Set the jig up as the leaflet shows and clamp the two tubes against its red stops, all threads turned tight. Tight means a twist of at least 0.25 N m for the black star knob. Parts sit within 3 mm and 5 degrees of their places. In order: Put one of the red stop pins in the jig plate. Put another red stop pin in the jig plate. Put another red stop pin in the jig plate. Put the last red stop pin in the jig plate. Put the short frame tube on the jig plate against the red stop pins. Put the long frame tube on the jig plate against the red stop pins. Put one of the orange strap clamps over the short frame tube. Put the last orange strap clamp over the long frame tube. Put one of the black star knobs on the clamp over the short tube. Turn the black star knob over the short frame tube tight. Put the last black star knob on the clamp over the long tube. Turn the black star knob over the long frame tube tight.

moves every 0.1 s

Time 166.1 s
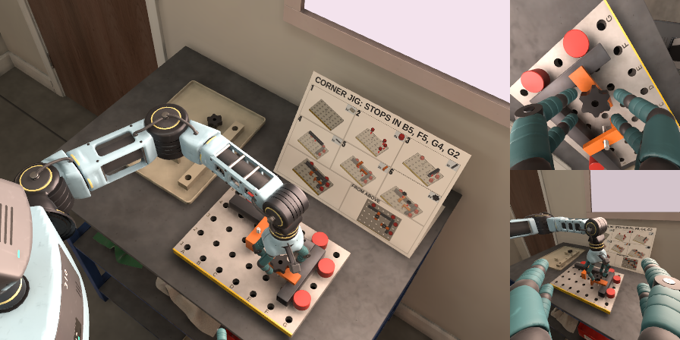C554 R506722317516515598599502483112t519434631i519566631m481566631r481434631e451770240 L519774384500600500404500473044t519530631i519470631m481469631r481530631e458721431

L487482531500475500500
L481489547500466500500
L478496557500461501500
L476502563500459501500
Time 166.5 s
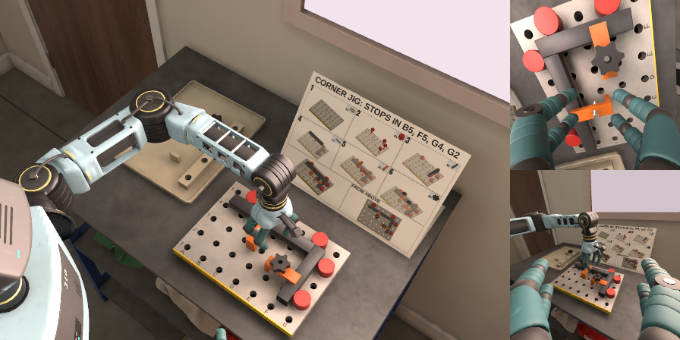C554 R506722317516515598599502483112t519434631i519566631m481566631r481434631e451771240 L514770398501600500419500442044t518530631i519470631m481470631r481530631e450720441

L475505566500459501500
L474506568501459501500
L473507569501460501500
L473508570501460501500e458499521
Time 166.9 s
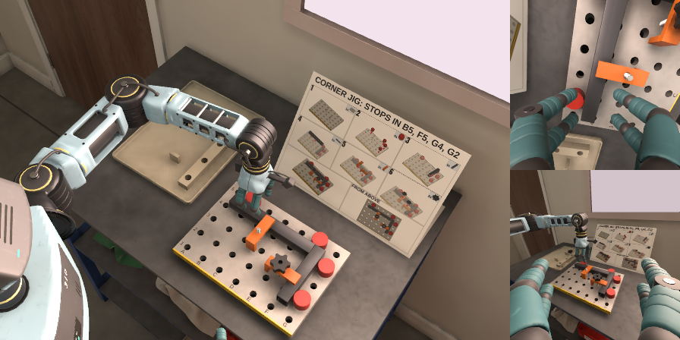C554 R506722317516515598599502483112t519434631i519566631m481566631r481434631e451771240 L504773425500600500463500407044t518530631i519470631m481470631r481530631e435721453

L473509570501461500500
L473509569501461500500
L473509568500461500500
L474509568500462500500
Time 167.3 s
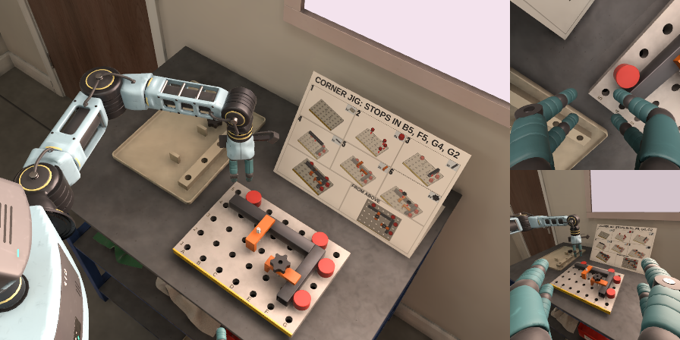C554 R506722317516515598599502483112t519434631i519566631m481566631r481434631e451770240 L496776447500600499506499400044t518530631i519470631m481470631r481530631e420722459

L474510569501462501500
L473510569501462501500
L473510568501461501500
L474509568501461500500
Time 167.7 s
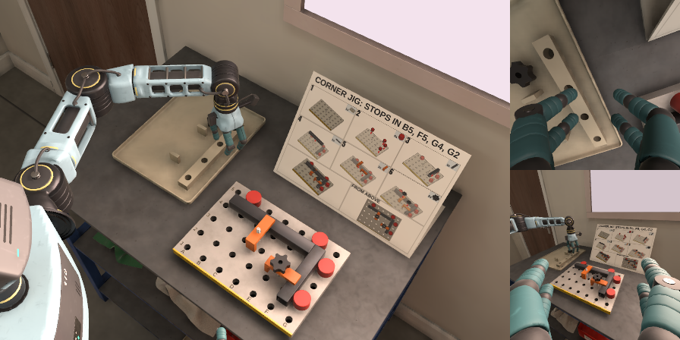C554 R506722318516515598599502483112t519434631i519566631m481566631r481434631e452770240 L486780475500600499556499417044t518530631i519470631m481470631r481530631e411723461

L474510567501461500500
L476509564501462500500
L478509557501465500500
L483507545502473500500
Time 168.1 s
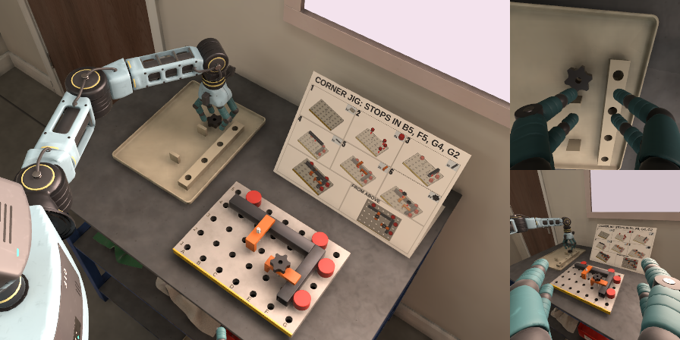C554 R506722318516515598599502483112t519434631i519566631m481566631r481434631e452770240 L478784498500600498587499451044t518530631i519470631m481470631r481530631e411724461

L487506532502482500500
L493503517502490500500
hold
hold
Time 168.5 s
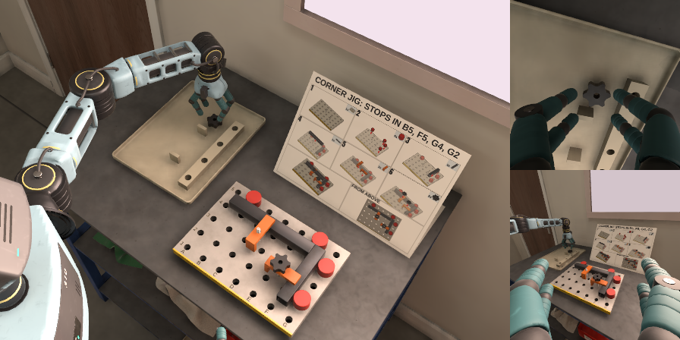C554 R506722318516515598599502483112t519434631i519566631m481566631r481434631e452770240 L475785505500600500593500463044t518530631i519470631m481470631r481530631e412724461

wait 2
L499499499
hold
L500499498
hold
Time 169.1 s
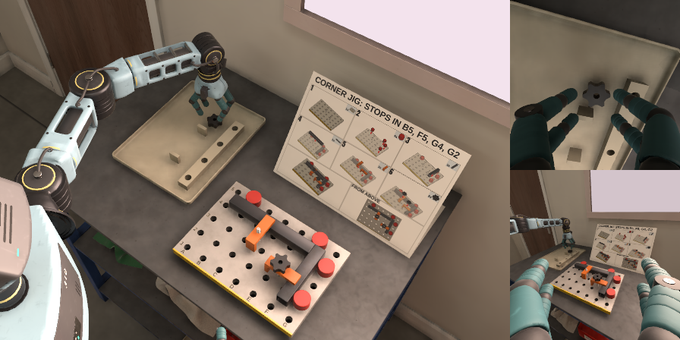C554 R506722318516515598599502483112t519434631i519566631m481566631r481434631e452770240 L475785505500600500593500462044t518530631i519470631m481470631r481530631e412724461

hold
hold
hold
L499505499
L499511499
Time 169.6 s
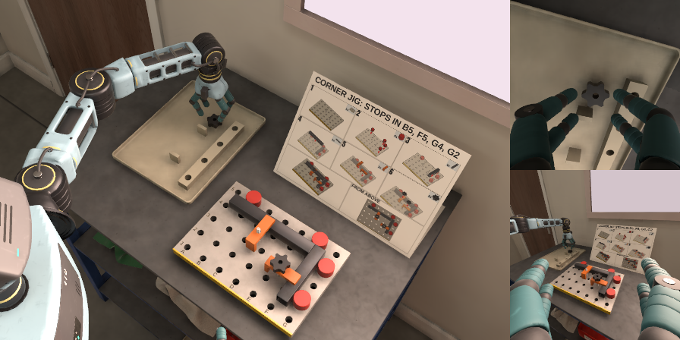C554 R506722318516515598599502483112t519434631i519566631m481566631r481434631e452770240 L476785504500600500593500462044t518530631i519470631m481470631r481530631e413724461

L500517500
L500519500
L500518499
L499515499500500500500
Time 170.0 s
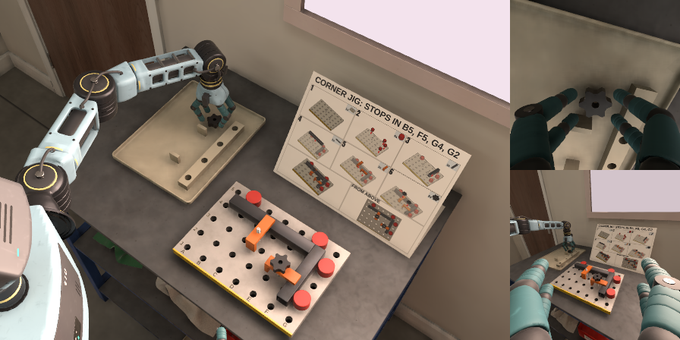C554 R506722318516515598599502483112t519434631i519566631m481566631r481434631e452770240 L476792505500600500593500462044t518530631i519470631m481470631r481530631e414726461

L499509499
hold
hold
hold
Lt500495500i500505500m500505500r500495500
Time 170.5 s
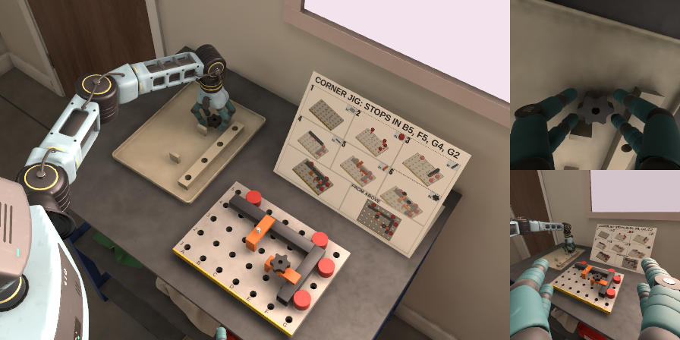C554 R506722318516515598599502483112t519434631i519566631m481566631r481434631e452770240 L476795505500600500593500462044t518530631i519470631m481470631r481530631e415727460

L499500498
Lt500495500i500505500
Lt500495500i500505500m500504500r500496500
L500499499t500495500i500505500m500504500r500496500
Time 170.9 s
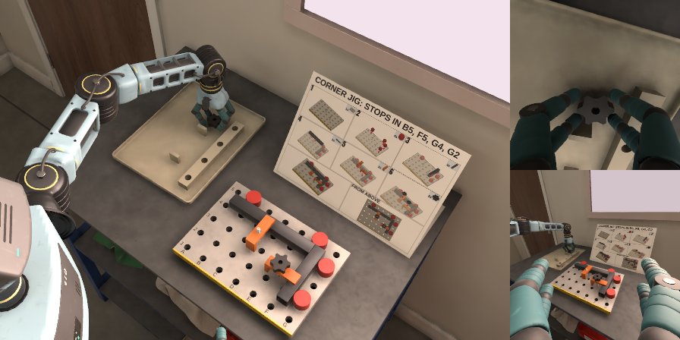C554 R506722318516515598599502483112t519434631i519566631m481566631r481434631e452770240 L476795504500600500593500462032t519524631i519476631m481475631r481525631e414727460

Lt500495500i500505500m500504500r500496500
Lt500495500i500505500m500504500r500496500
Lt500501500i500501499m500499500r500496500
Lt500496499i500507498m500506499r500495499
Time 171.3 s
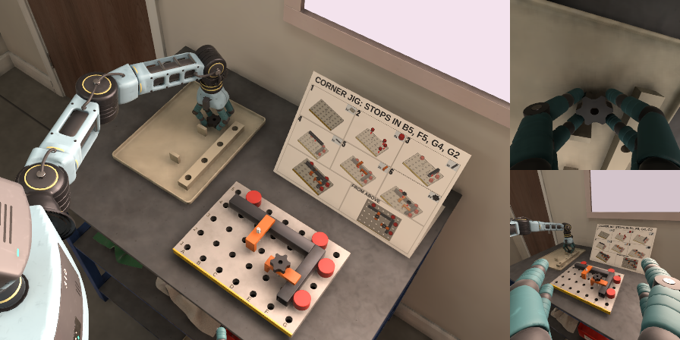C554 R506722318516515598599502483112t519434631i519566631m481566631r481434631e452770240 L476795504500600500593500462027t519521631i519478632m481477631r481521631e415727460

Lt500488496i500519493m500518494r500484494
Lt500481492i500529487m500529488r500474488
L499497499t500485494i500523490m500522491r500479491
L499489498500499500500i500522491
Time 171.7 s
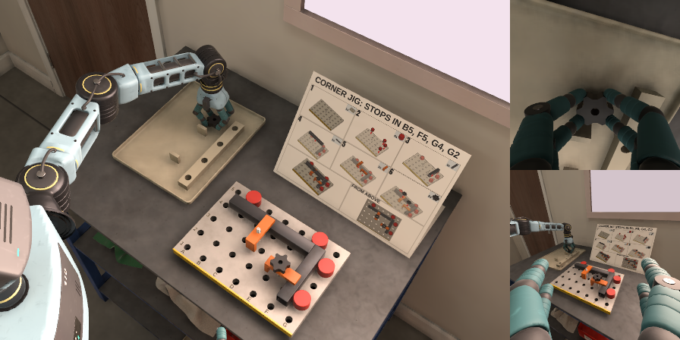C554 R506722318516515598599502483112t519434631i519566631m481566631r481434631e452770240 L476795504500600500593500462020t519517630i519482630m481480631r481520630e415727460

L500481496500497500500t499488496r500479491
L503477486500488500500
L506478475500478500500
L511480462500468500500t499487495i500523490m500523490r500477490
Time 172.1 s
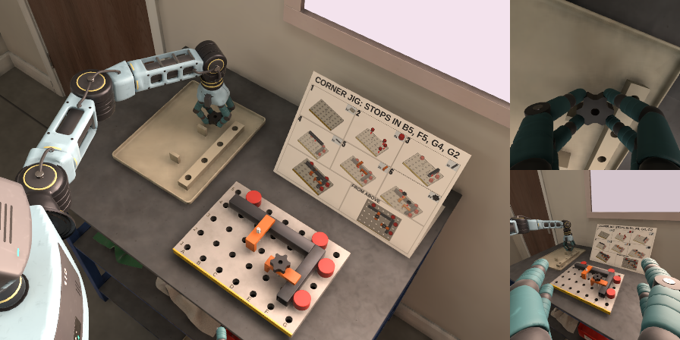C554 R506722318516515598599502483112t519434631i519566631m481566631r481434631e452770240 L477788501500600500597500475020t519518630i519482631m481480631r481520630e412725461

L515482452500462500500t499485494i500525488m500526488r500474488
Re500500500 L517483445500459500500t499483493i500528486m500528486r500471486e496493501
L518484440499458500500t499482492i500530485m500529485r500470485
L518484438499458500500t499482493m500529486
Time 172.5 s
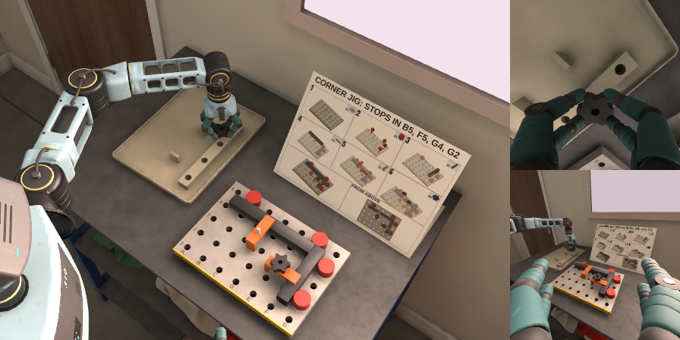C554 R506722318516515598599502483112t519434631i519566631m481566631r481434631e452770240 L483782483501600501597499523019t519517630i519482630m481481630r481519630e409723461

L519485436499458501500
L520486435499457500500
L520486434499457500500
L520487434499457500500
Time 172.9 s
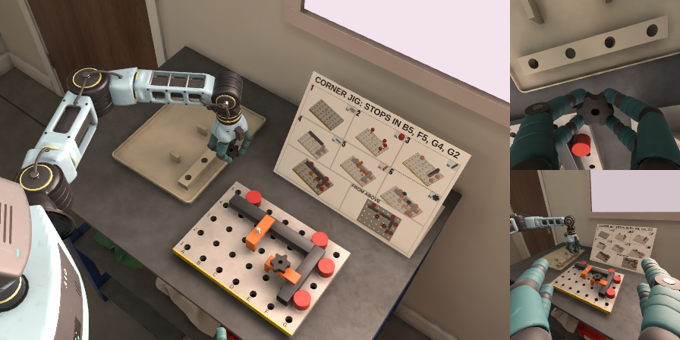C554 R506722318516515598599502483112t519434631i519566631m481566631r481434631e451770240 L490778460500600501573499569019t519517630i519482630m481481630r481519630e413722461

L520487433499458500500
L521488433499458500500e533496490
L521489433499458500500e535494488
L520490434499458500500
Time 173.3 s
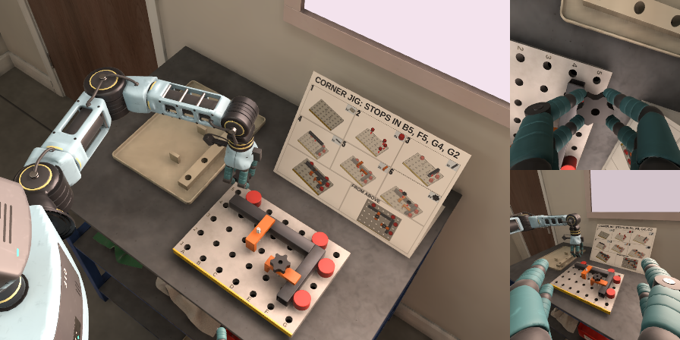C554 R506722318516515598599502483112t519434631i519566631m481566631r481434631e451770240 L498773436500600501528499596019t519517630i519482630m481481630r481519630e424721458

L519492436499458500500
L518494441499460500500
L516496447499464500500
L512499457499471500500
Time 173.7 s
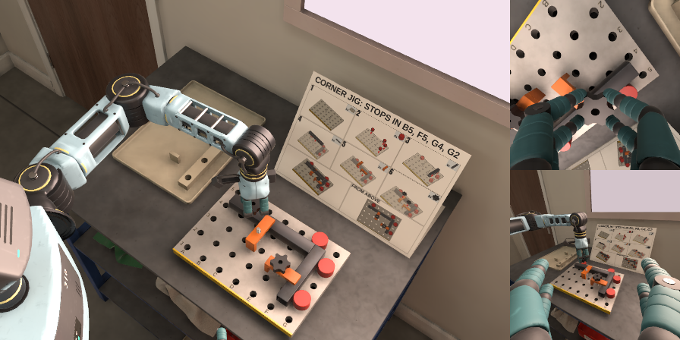C554 R506722317516515598599502483112t519434631i519566631m481566631r481434631e451770240 L504771415499600501479499598019t519517630i519482630m481481630r481519630e437720452

L509502468499479499500
L504502482499488499500
Lt499483493i501529486m501529486r501470485
Lt499485494i501526488m501526488r501474487
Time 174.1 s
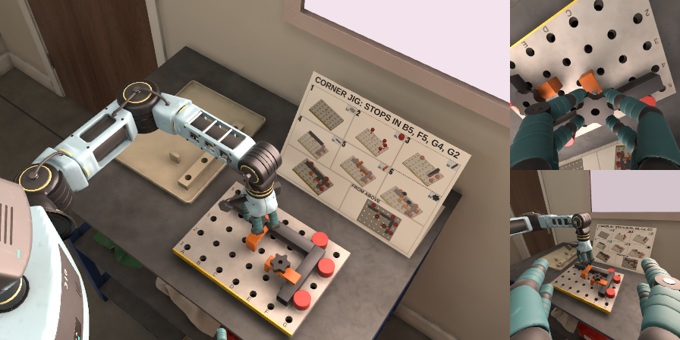C554 R506722317516515598599502483112t519434631i519566631m481566631r481434631e451770240 L507772407500600500461500592019t519517630i519482630m481481630r481519630e442720448

Lt499489496i501520492m501520492r501479491
Li501520492m501520492r501479491
Li501521492m501520492r501478491
Li501521491m501521491r501478490
L499500500i501521491m501521491r501478490
Li501521491m501521491r501478490
Li501521491m501521491r501478490
Li501521491m501521491r501478490
Li502521491m502521491r501478490
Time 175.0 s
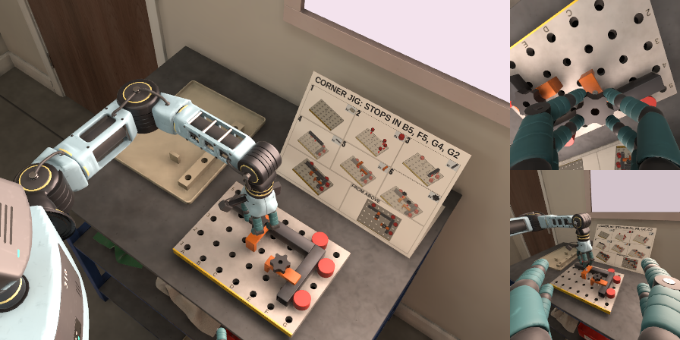C554 R506722317516515598599502483112t519434631i519566631m481566631r481434631e451770240 L507772407500600500461500592020t520517630i519481631m481480630r481519630e442720448

Li502521491m502521491r502478490
Li502521491m502521491r502478490
L499501500i502521491m502521491r502478490
L498505500500500499500i502521491m502521491r502478490
L498508500i502521491m502521491r502478490
L498509500i502521491m502521491r502478490
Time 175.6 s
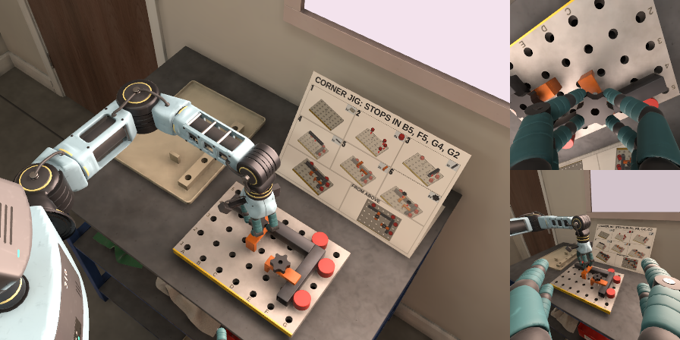C554 R506722317516515598599502483112t519434631i519566631m481566631r481434631e451770240 L507774407501600500461501592020t520517630i519481631m481480630r481519630e442721449

L499509500i502521491m502521491r502478490
L500510500501500501500i502521491m502521491r502478490
L500509500i502521491m502521491r502478490
Li502521491m502521491r502478490
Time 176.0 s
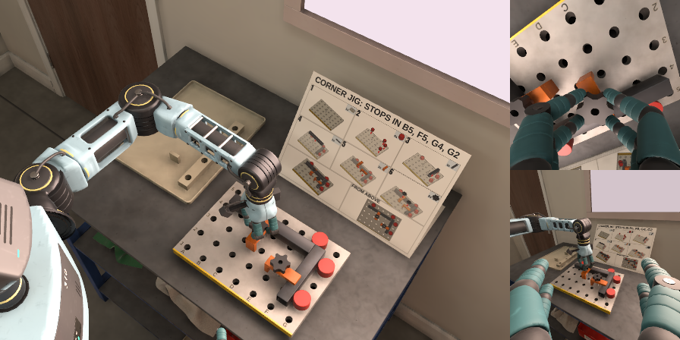C554 R506722317516515598599502483112t519434631i519566631m481566631r481434631e451770240 L507777407500600500461499592020t520518630i519481631m481480630r481519630e442722448

L499502500t498488496i502523490m502523490r502477489
Lt498486495i502525489m502525489r502474488
Lt498488496i502522491m502522491r502477490
Lt499486495i502525489m502525489r502474488
L499501500500507500500t499478490i502535480m502535480r502464479
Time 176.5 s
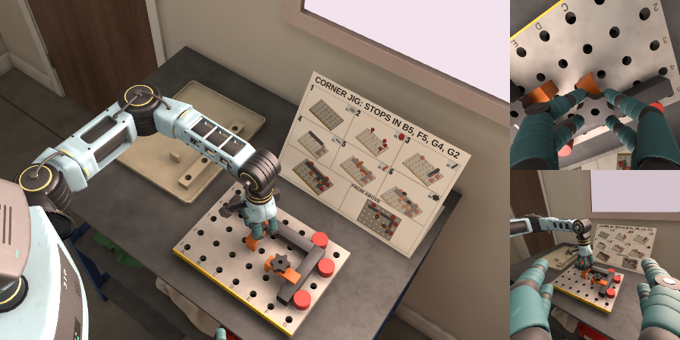C554 R506722317516515598599502483112t519434631i519566631m481566631r481434631e451770240 L507777407500600500461500592020t519518630i519482631m481480630r481519630e442722448

L499501500500518500500i502536479m502536479r502463478
L499501500500533500500t499477489i502536478m502536478r502463477
L499501500500549500500i502536479m502536479r502463478
L499501500500560501500i502536479m502536479r502463478e501499500
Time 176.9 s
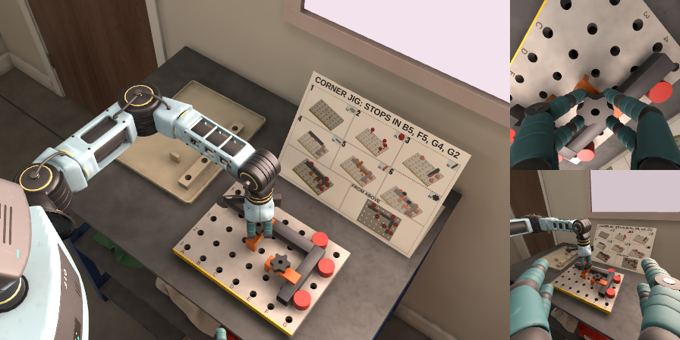C554 R506722317516515598599502483112t519434631i519566631m481566631r481434631e451770240 L507778407500600500504500600018t520517630i519482630m481481630r481519630e442723448

L499501500500565501500t498478490i502536479m502536479r502463478
L499501500500566500500i502536479m502536479r502463478
L499501500500567500500i502536479m502536479r502463478
L499501500500567500500i502536479m502536479r502463478
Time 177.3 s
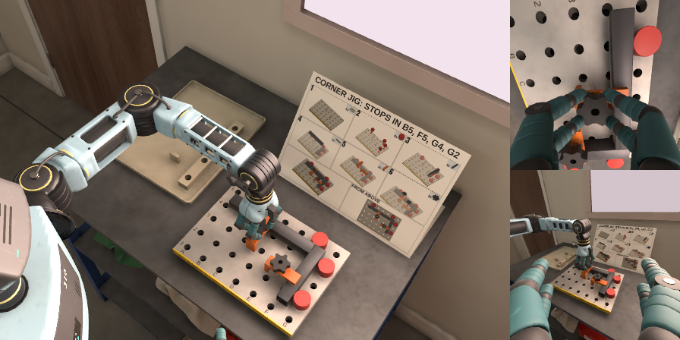C554 R506722317516515598599502483112t519434631i519566631m481566631r481434631e451770240 L507778407500600500576500565019t519517630i519482630m481481630r481519630e442722448

L499501500500567500500i502536479m502536479r502463478e503499499
L499501500500566500500i502536479m502536479r502463478
L499501500500566500500i502536479m502536479r502463478
L499501499500567500500i502536479m502536479r502463478
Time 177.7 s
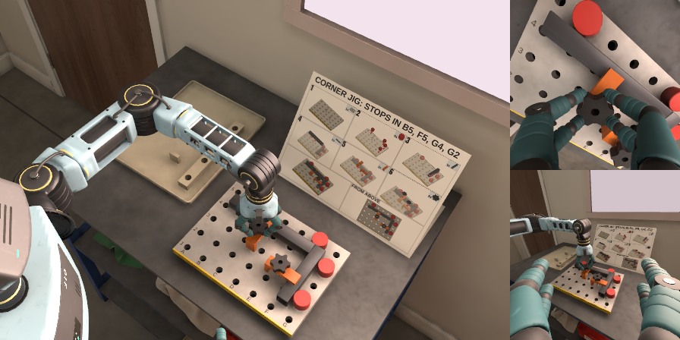C554 R506722317516515598599502483112t519434631i519566631m481566631r481434631e451770240 L507778407500600500599500490019t519517630i519482630m481481630r481519630e442722448

L499501499500567500500i502536479m502536479r502463478
L499501499500567500500i502536479m502536479r502463478
L499501499500567500500i502536479m502536479r502463478e502498500
L499501499500567500500i502536479m502536479r502463478
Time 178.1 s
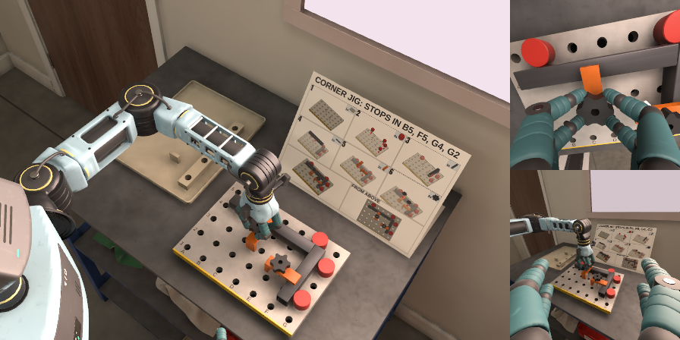C554 R506722317516515598599502483112t519434631i519566631m481566631r481434631e451770240 L507778407500600500568500426019t519517630i519482630m481481630r481519630e442722448

L499501499500567500500i502536479m502536479r502463478
L499501499500566500500i502536479m502536479r502463478
L499501500500566500500i502536479m502536479r502463478
L498501500500567500500i502536478m502536479r502463477
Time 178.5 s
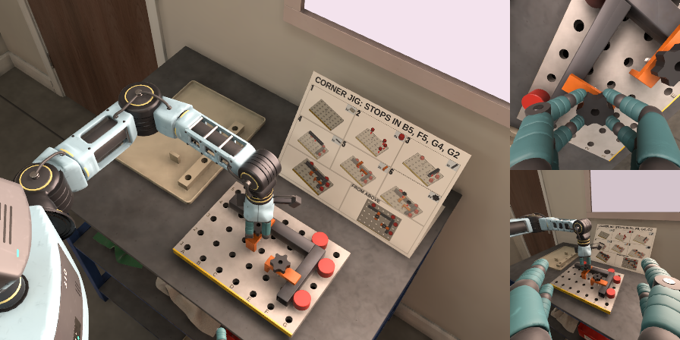C554 R506722317516515598599502483112t519434631i519566631m481566631r481434631e451770240 L507778407500600500483500402019t519517630i519482630m481481630r481519630e442722448

L498501500500567501500i502536478m502536479r502463477
L498501500500567501500i503536478m502536479r502463477
L499501500500567500500i503536479m503536479r502463478e502498500
L498501500499566500500i503536479m503536479r502463478
